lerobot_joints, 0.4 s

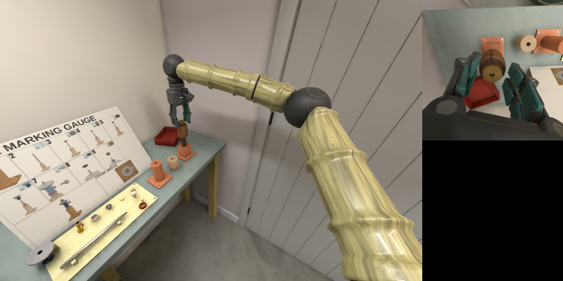R joints 107 5 92 73 105 98 -154, 774 197 213, 1 0 -100, -67 74 0, 50. Torso joints 489. Base. Camera 139 6 536, 83 6 -56, 8 -100 0
{"j1.pos": 107.0, "j2.pos": 5.3, "j3.pos": 91.5, "j4.pos": 72.8, "j5.pos": 105.0, "j6.pos": 97.6, "j7.pos": -153.5, "grip.pos": 45, "t1.pos": 489.0, "forward.pos": 0.0, "left.pos": 0.0, "turn_left.pos": 0.0}

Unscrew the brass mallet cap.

{"j1.pos": 110.1, "j2.pos": 5.2, "j3.pos": 86.6, "j4.pos": 72.7, "j5.pos": 109.3, "j6.pos": 94.1, "j7.pos": -109.2, "grip.pos": 45, "t1.pos": 489.5, "forward.pos": -0.3, "left.pos": 0.0, "turn_left.pos": 0.0}
